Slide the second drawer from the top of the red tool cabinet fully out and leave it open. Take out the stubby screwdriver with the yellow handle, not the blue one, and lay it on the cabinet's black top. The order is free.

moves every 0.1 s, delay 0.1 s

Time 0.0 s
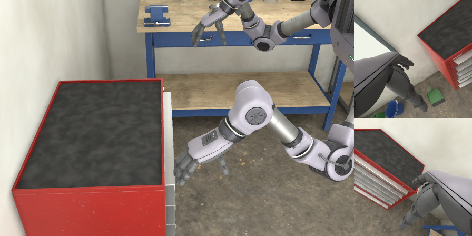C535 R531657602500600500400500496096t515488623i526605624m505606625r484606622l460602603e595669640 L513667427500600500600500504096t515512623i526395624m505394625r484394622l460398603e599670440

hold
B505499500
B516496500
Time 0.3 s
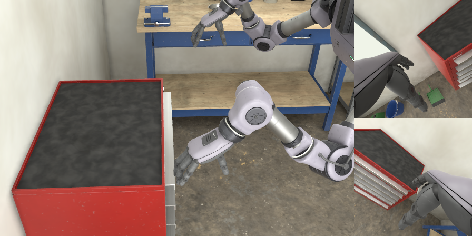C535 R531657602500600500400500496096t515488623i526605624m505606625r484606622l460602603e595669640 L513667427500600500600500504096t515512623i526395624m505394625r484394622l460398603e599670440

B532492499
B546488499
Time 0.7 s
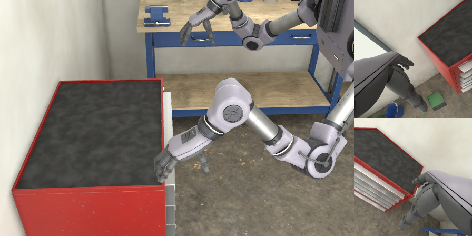C535 R516657606500600500400500496096t515488623i526605624m505606625r484606622l460602603e583669643 L498667431500600500600500504096t515512623i526395624m505394625r484394622l460398603e587670443

B549488499
B539490499
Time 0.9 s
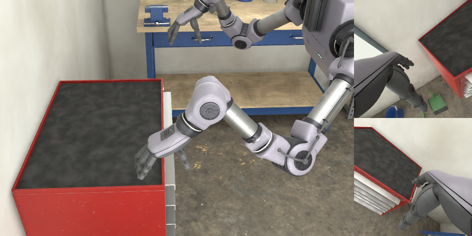C535 R505657608500600500400500496096t515488623i526605624m505606625r484606622l460602603e571669645 L487667433500600500600500504096t515512623i526395624m505394625r484394622l460398603e575670445

B525493499
hold
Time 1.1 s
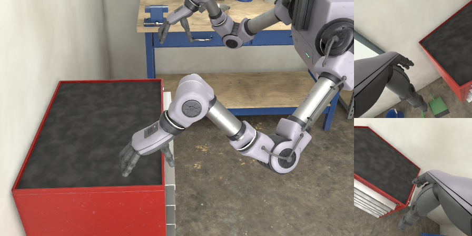C535 R497657610500600500400500497096t515488623i526605624m505606625r484606622l460602603e562669647 L478667436500600500600500503096t515512623i526395624m505394625r484394622l460398603e565670447

hold
hold
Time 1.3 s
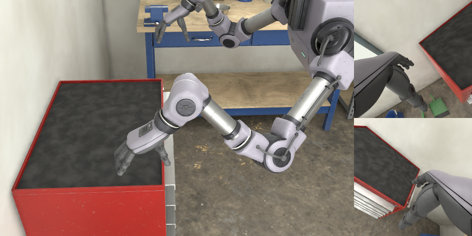C535 R496657611500600500400500497096t515488623i526605624m505606625r484606622l460602603e560669648 L477667436500600500600500503096t515512623i526395624m505394625r484394622l460398603e562670448

hold
hold
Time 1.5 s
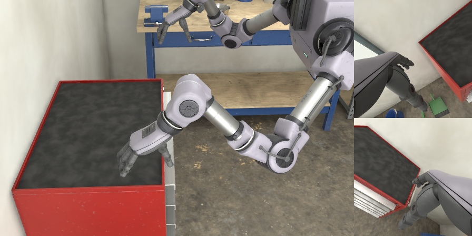C535 R497657610500600500400500497096t515488623i526605624m505606625r484606622l460602603e560669648 L478667436500600500600500503096t515512623i526395624m505394625r484394622l460398603e563670448

hold
hold
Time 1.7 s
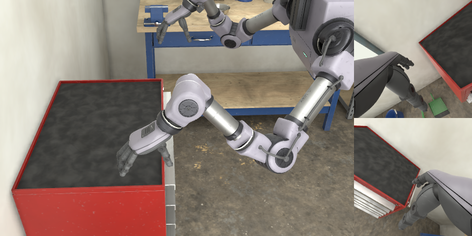C535 R497657610500600500400500497096t515488623i526605624m505606625r484606622l460602603e560669648 L478667436500600500600500503096t515512623i526395624m505394625r484394622l460398603e563670448

R500503500e500503500 L500503500e500503500
R500510500e500510500 L500510500e500510500
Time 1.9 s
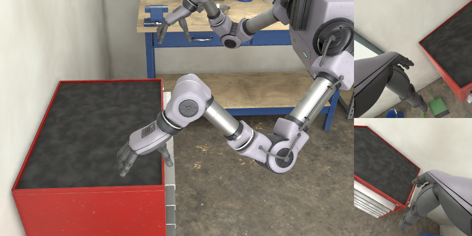C535 R497658610500600500400500497096t515488623i526605624m505606625r484606622l460602603e560669648 L478668436500600500600500503096t515512623i526395624m505394625r484394622l460398603e563670448

R500517500e500517500 L500517500e500517500
R500519500e499519500 L500519500e499519500
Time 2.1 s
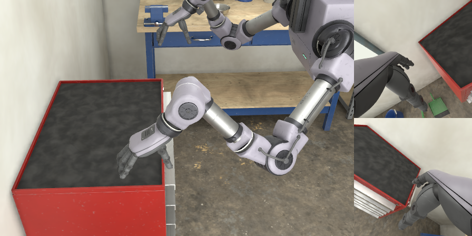C535 R497660610500600500400500497096t515488623i526605624m505606625r484606622l460602603e561670648 L478670436500600500600500503096t515512623i526395624m505394625r484394622l460398603e563672448

R500513500e499514500 L500513500e499514500
R500505500 L500505500
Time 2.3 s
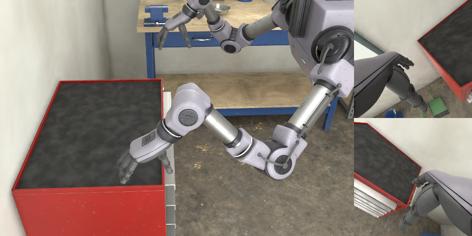C535 R497664610500600500400500497096t515488623i526605624m505606625r484606622l460602603e560675648 L478674436500600500600500503096t515512623i526395624m505394625r484394622l460398603e563676448

hold
hold
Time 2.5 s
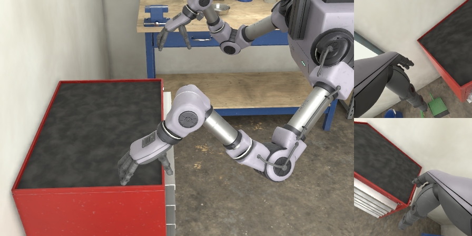C535 R497664610500600500400500497096t515488623i526605624m505606625r484606622l460602603e560676648 L478674436500600500600500503096t515512623i526395624m505394625r484394622l460398603e563678448

R500501500
hold
L501501504500501501500t500498501i500502501m500502500r500502500l500502501
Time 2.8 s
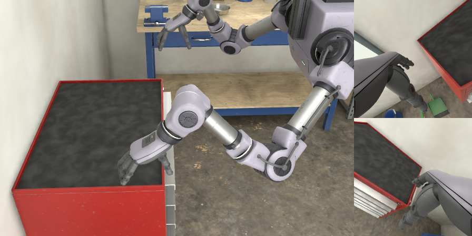C535 R497665610500600500400500497096t515488623i526605624m505606625r484606622l460602603e560676648 L478675436500600500600500503096t515512623i526395624m505394625r484394622l460398603e563677448

L503504514498503503500t500495501i499505501m500506500r501506500l501504502
L507508528497504506500t500491501i499509501m500509500r501509500l501506503
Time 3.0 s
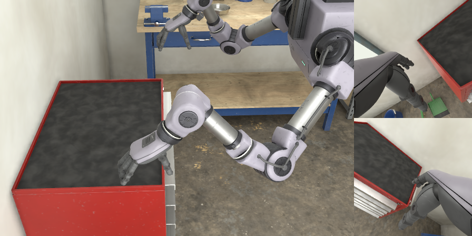C535 R496665610500600500400500497096t515488623i526605624m505606625r484606622l460602603e560676648 L478675436499600500600501503096t515512623i526395625m505394625r484394622l460398603e563678448

L511513541497506509500t500490501i499510500m500511500r501510500l501506503
L514517549498507513500t500489500i499510500m500511500r501510500l501506503
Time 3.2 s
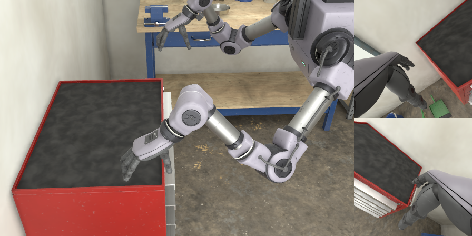C535 R496665610500600500400500497096t515488623i526605624m505606625r484606622l460602603e560676648 L479676441495600498600505500092t515507624i525401626m505399625r484400622l461402605e566682451

L517520550499506516500t500490500i499510500m500511500r501511500l502507503
L519522546501504517500t500489500i499510500m500511500r501511500l502508502
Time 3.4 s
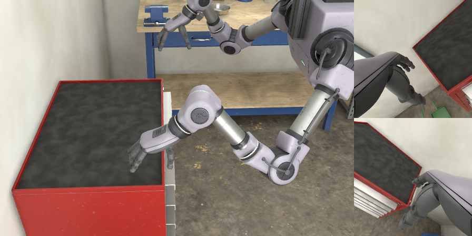C535 R496665610500600500400500497096t515488623i526605624m505606625r484606622l460602603e560676648 L481679451486599496599514494078t515500625i525407626m505407625r485406622l462406607e571689457

L519523541503502518500t500489500i499510500m500511500r501511500l502509501
L519524533504500518500t500494500i500501500m500501500r500505500l502507500
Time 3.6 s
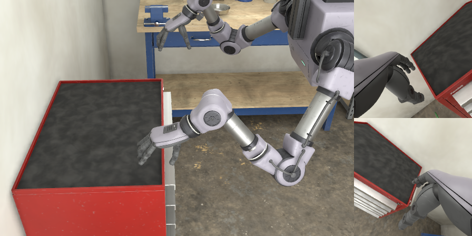C535 R496665610500600500400500497096t515488623i526605624m505606625r484606622l460602603e560676648 L485684462473596497596526492065t515493625i524414626m505414625r486413622l463411609e581698465

L520526526504498518500t500502500i500500499m500501500r500501500l501504500
L520527520503496518500t500501500i500502500m500502500r500502500
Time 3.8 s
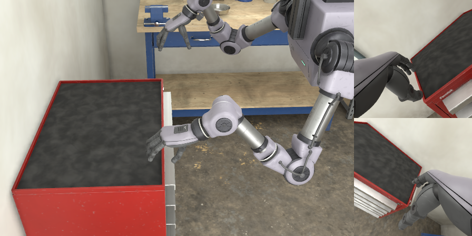C535 R496665610500600500400500497096t515488623i526605624m505606625r484606622l460602603e560676648 L490690470458591500590542493055t515487625i524417626m505417625r486419622l464417609e599706478

L519529514502495518500t500497500i500505500m500505500r500503500l501503500
L519531510501494518500t500486499i500506500m500503500
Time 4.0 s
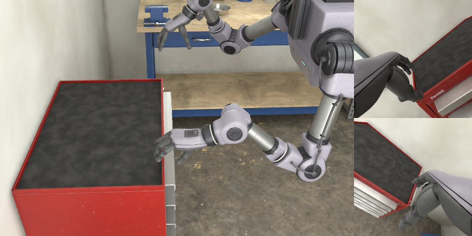C535 R497665610500600500400500497096t515488623i526605624m505606625r484606622l460602603e560676648 L492694473449586500586551496057t515490625i524418625m505418625r486419622l465418609e605708482

L519533507500494518500t499500500i500501500r500501500l500501500
L520535505499496518500t500501500i500501500m500501500l500501500
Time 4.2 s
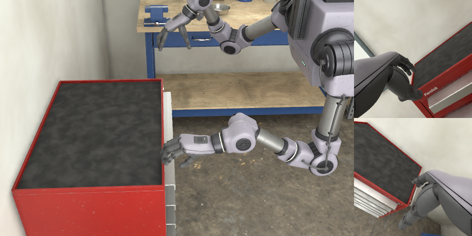C535 R497665610500600500400500497096t515488623i526605624m505606625r484606622l460602603e560676648 L496700475438579499579562500049t515485624i523421625m505421625r486421622l465420609e617709490

L520538504499498519500t500503500
L519539503499500519500
